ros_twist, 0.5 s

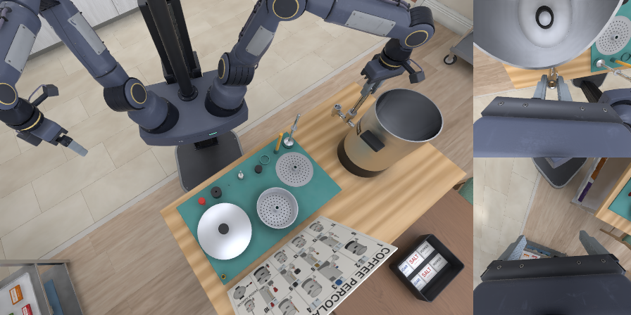R 250 -359 294, 0 0 -100, 64 77 0, 110. L 305 584 259, 0 0 -100, 5 -100 0, 20. Base. Camera 680 55 872, -40 8 -91, 27 96 -3

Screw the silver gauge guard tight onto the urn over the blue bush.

right_twist: {linear: {x: 0.000, y: -0.001, z: 0.000}, angular: {x: 0.00, y: 0.00, z: 0.00}}
right_gripper: {position: 0.110}
left_twist: {linear: {x: 0.000, y: -0.001, z: -0.021}, angular: {x: 0.00, y: 0.00, z: 0.00}}
left_gripper: {position: 0.000}
cmd_vel: {linear: {x: 0.000, y: 0.000}, angular: {z: 0.000}}
